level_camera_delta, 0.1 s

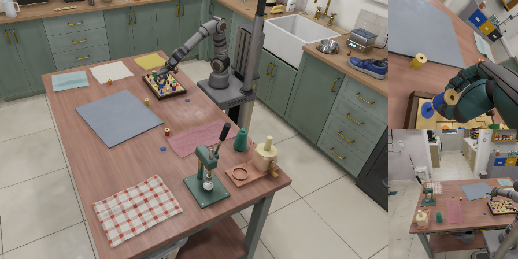R -167 980 1563, -1 100 -1, -100 -1 5, 21, tips 13 22 104, 20 55 105, 6 56 104. Base. Camera 1084, 2 65 76, 100 -4 0

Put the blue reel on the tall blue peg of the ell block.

R502507506500500499485t501509497i499495499m500497499
